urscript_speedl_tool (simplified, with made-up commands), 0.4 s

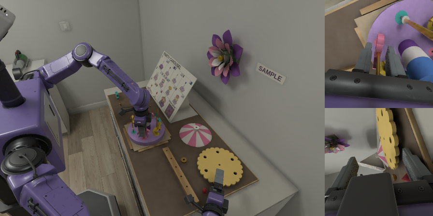R 212 686 385, 35 18 92, -6 98 -17, 94. L -100 660 636, 0 100 0, 12 0 99, 30. Camera 755, 0 63 78, 100 1 0

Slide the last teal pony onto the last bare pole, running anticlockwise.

right: speedl(in_tool([0.000, 0.000, 0.000, 0.00, 0.00, 0.00]), a=5)
right: rq_move(0)
left: speedl(in_tool([0.010, 0.007, -0.165, 0.00, 0.00, 0.02]), a=5)
left: rq_move(173)
